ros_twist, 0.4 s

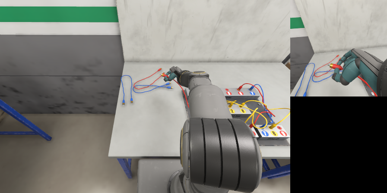R 510 60 217, 32 67 -67, 90 -44 0, 3, tips 13 27 90, 15 47 92, 5 37 53. Base. Head 0 50. Camera 16 159 652, 64 0 -77, 0 -100 0

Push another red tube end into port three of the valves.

twist: {linear: {x: 0.003, y: 0.002, z: -0.002}, angular: {x: 0.00, y: 0.00, z: 0.00}}
gripper: {position: 0.000}
thumb: {thumb_x: 0.000, thumb_y: 0.000, thumb_z: 0.000}
index: {index_x: 0.000, index_y: 0.000, index_z: 0.000}
middle: {middle_x: 0.000, middle_y: 0.000, middle_z: 0.000}
cmd_vel: {linear: {x: -0.026, y: -0.040}, angular: {z: 0.000}}
head: {pan: 0.00, tilt: 0.00}
